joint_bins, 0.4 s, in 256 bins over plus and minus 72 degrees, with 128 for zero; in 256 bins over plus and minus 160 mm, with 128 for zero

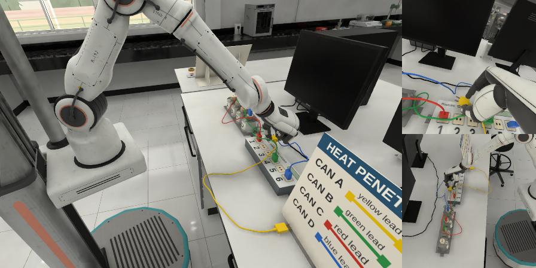R joints 30 30 107 66 14 -58, 677 -255 98, 18 26 -95, 82 -58 0, 9, tips 21 45 177, 22 87 178, 10 64 89, -14 60 80, -31 59 72. Torso joints 533. Camera 75 -687 590, 42 71 -56, 85 -53 -4

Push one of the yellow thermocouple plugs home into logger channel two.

123 124 128 102 119 145 0 128 128 128 128 129 129 127 128 129 128 128 128 128 128 128 128
